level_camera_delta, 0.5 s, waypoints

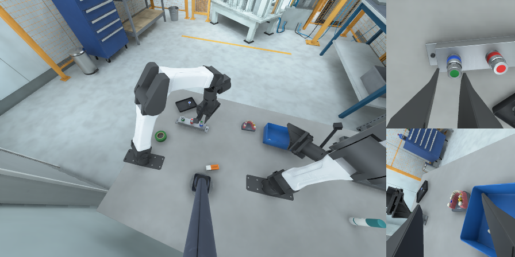R 454 499 319, -50 27 82, 70 69 20, 75. L 51 559 396, 1 100 1, -80 0 60, 29. Camera 1481, 0 85 53, 100 0 0

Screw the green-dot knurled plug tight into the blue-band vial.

R500500500500500500500 L499505498498374502500
